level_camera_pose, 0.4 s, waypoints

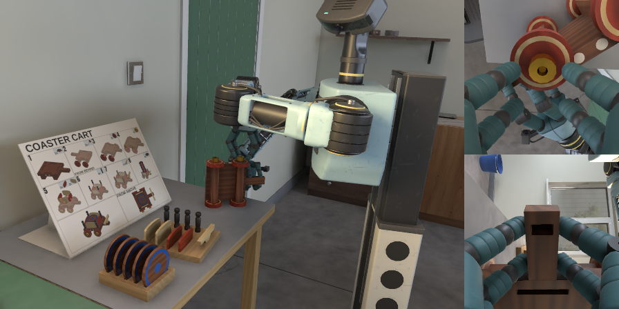R 100 457 1245, 22 0 -98, 0 -100 0, 19, tips 19 -17 130, 19 18 130, -19 18 130, -19 -17 130. L 56 361 1227, 1 100 0, -92 1 40, 33, tips 18 24 131, 19 -25 131, -19 -24 131, -19 24 131. Base. Camera 533, 2 28 96, 100 -5 0
R525614561522500402500400500019t500500500i500500500m500500500r500500500 L514590557501600500408501540033t500500500i500500500m500500500r500500500 B500500500

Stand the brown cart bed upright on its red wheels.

R525614561521500402500400500004t500525488i500460474m500460474r500540472 L510590556500600499416500445033t500500501r500499500
